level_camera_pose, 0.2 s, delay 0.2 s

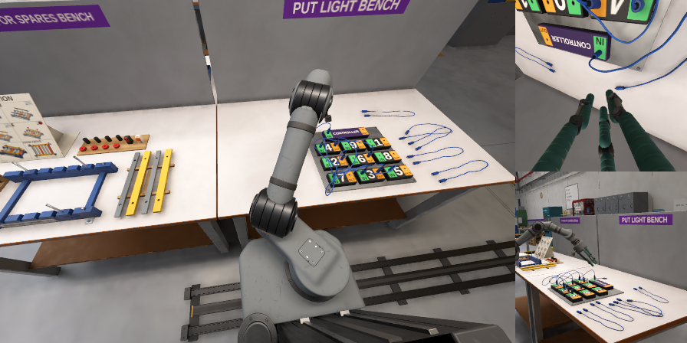R 312 574 766, 33 78 54, -42 63 -65, 29. Base. Head -8 55. Camera 715, 0 82 57, 100 0 0
R578644441533578554458563435029 B500500500 E500500

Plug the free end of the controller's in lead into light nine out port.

R568646448557561555507564423029 E499500
